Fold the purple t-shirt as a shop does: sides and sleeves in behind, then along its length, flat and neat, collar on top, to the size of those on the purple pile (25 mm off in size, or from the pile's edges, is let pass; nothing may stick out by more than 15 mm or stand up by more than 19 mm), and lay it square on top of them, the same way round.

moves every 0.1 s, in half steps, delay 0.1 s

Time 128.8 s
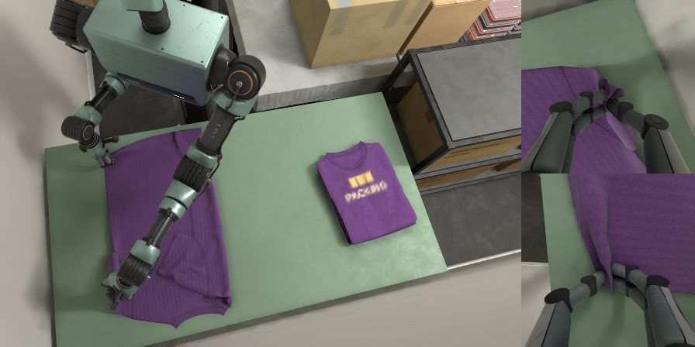C570 R388836383510599500533496406005t500489643i512512645m488512645e410790456 L412821265458588480413467537001t500509644i512490646m488491646e472770348

R501500504m500498500
R502498503t500501500
R504494502500502497500m500498500
R504490502499502496500t500501500i500498500
R504488502496502495500t500502500m500498500 L502498503
R506488501496502495500 L502500503500500503500
R507488502498504494500i500498500m500498500
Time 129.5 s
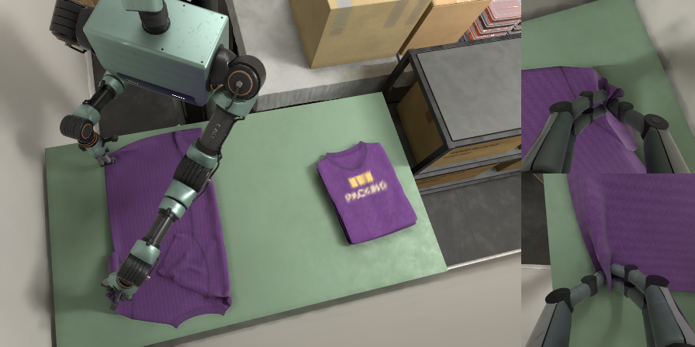C570 R389834383513599498532494405004t500489644i512511645m488510645e408790458 L412822265458588480413467537001t500509644i512490646m488491646e473770348

R510488503498506491500t500503499
R511488504496508491500i500497499m500497499
R511488504494508489500i500497499 L501500502
R512490506494508489500 L501500502498500501500
R512492506494508489500 L502500503
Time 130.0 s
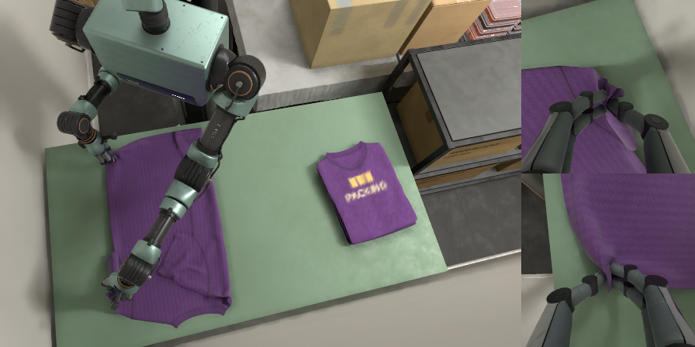C570 R391831383521598494525489404003t500490644i512510645m488510645e401789462 L412822265457588480414466537001t500509644i512490646m488491646e473771348

R514492505494508489500
R514492505494508489500 L502500503501500502500
R514492505494508489500
R514494505496508491500 L503500500498500501500
R514496505494506492500 L503498500498500501500
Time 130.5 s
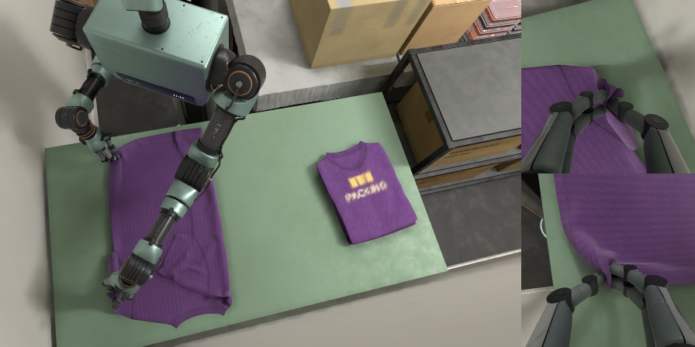C570 R394829384529595488517482403003t500490644i512510645m488510645e395786468 L412822265456587480414465537001t500509644i512490646m488491645e473771349

R512496506494506492500 L502500503
R512496506494506492500
R511496504495504494500
R508498504495502496500 L501498502
hold
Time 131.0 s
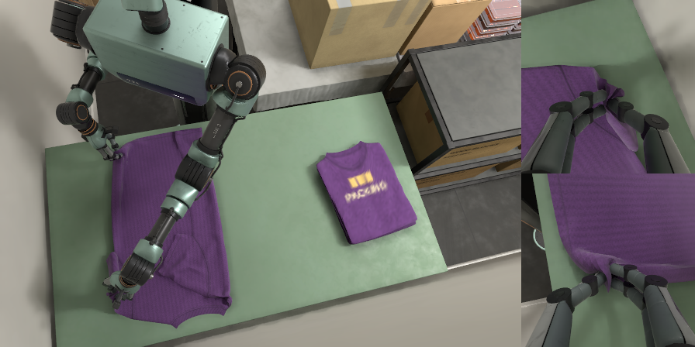C570 R397829385534592482511477403003t500490644i512510645m488510645e392783473 L412823266456587479414465537001t500509644i512490646m488491645e473771349

hold
hold
R502498503
R504498505502502499500 L503496500
R503498508
R504498509 L503496500
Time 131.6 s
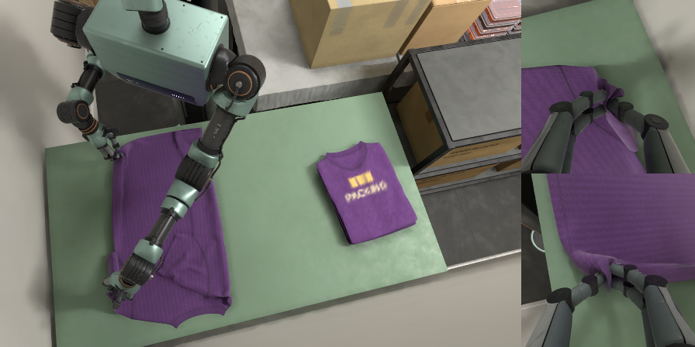C570 R398828385535592481510476403003t500490644i512510645m488510645e392783474 L412823265456587479414465537001t500509644i512490646m488491645e473771349

R504496509 L500496500
R505496506499502498500 L502496499
R505496506 L503496500
R503498508
R504498505 L501496502
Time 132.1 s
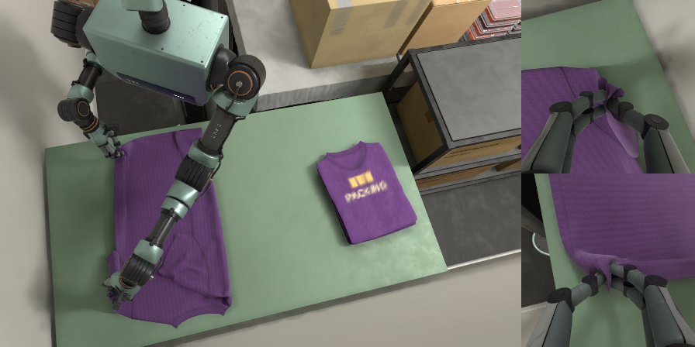C570 R399828387535592481509476403003t500490644i512510645m488510645e391781476 L412822265456587479414465537001t500509644i512490646m488491645e474771348

hold
hold
hold
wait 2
B500500501
B496500510
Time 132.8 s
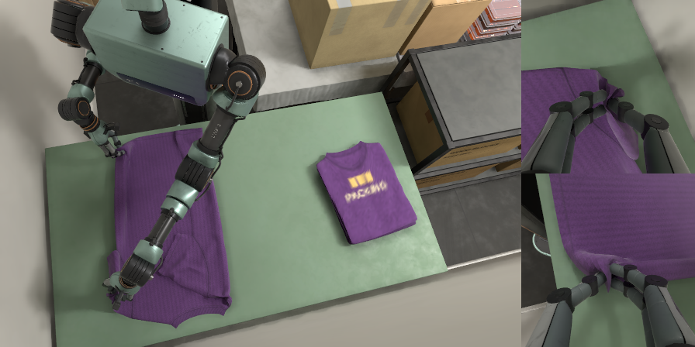C570 R399828387535591481509476403003t500490644i512510645m488510645e392781477 L412822265456587479414465537001t500509644i512490646m488491645e474771348

B488499527
B480497545
L506494508500500503500 B475496557
B473495563
B473496561
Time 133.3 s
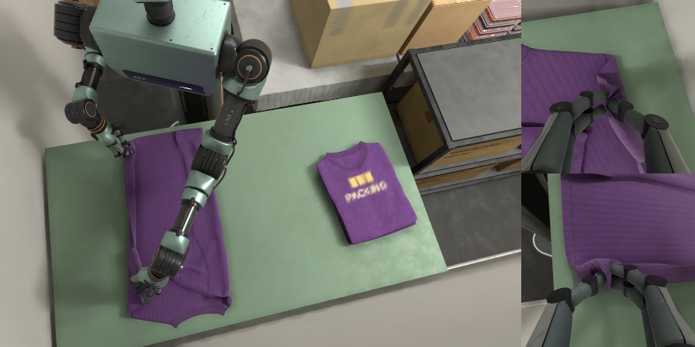C570 R408828389538591486524476406003t500490644i512510645m488510645e386781476 L441822270459587473410464523001t500509644i512490646m488491645e488772362

B477496553
B485498537
B493499519
R499500498
hold
